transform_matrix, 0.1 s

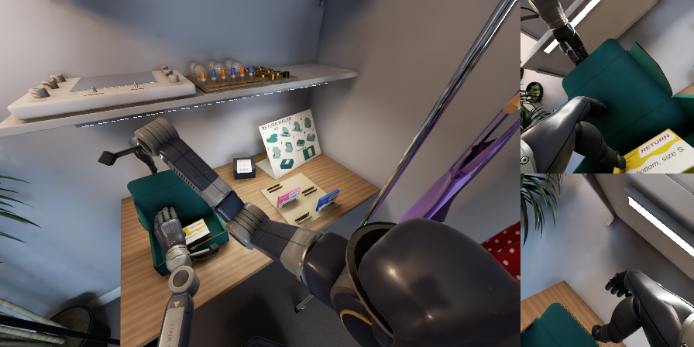R 694 37 312, 35 10 -93, 89 28 36, 68, tips 15 5 124, 21 88 125, 4 88 125, -12 89 122, -27 90 109. L 587 30 97, 80 1 -60, -60 -2 -80, 92, tips 16 2 126, 21 -104 125, 4 -105 125, -13 -104 121, -28 -102 104. Base. Camera 101 -43 652, 66 -40 -64, -52 -86 0
right matrix: -0.294 0.891 0.345 0.694 0.956 0.275 0.104 0.037 -0.002 0.361 -0.933 0.312; gripper: 0.068; thumb: 0.015 0.005 0.124; index: 0.021 0.088 0.125; middle: 0.004 0.088 0.125; ring: -0.012 0.089 0.122; little: -0.027 0.090 0.109
left matrix: 0.018 -0.595 0.803 0.587 -1.000 -0.016 0.011 0.030 0.006 -0.803 -0.595 0.097; gripper: 0.092; thumb: 0.016 0.002 0.126; index: 0.021 -0.104 0.125; middle: 0.004 -0.105 0.125; ring: -0.013 -0.104 0.121; little: -0.028 -0.102 0.104
base: 0.000 0.000 0.000

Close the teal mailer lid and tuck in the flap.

right matrix: -0.294 0.904 0.311 0.697 0.956 0.278 0.096 0.037 0.000 0.325 -0.946 0.297
left matrix: 0.023 -0.590 0.807 0.589 -1.000 -0.008 0.022 0.032 -0.006 -0.807 -0.590 0.083; gripper: 0.096; thumb: 0.020 0.031 0.114; little: -0.028 -0.103 0.103
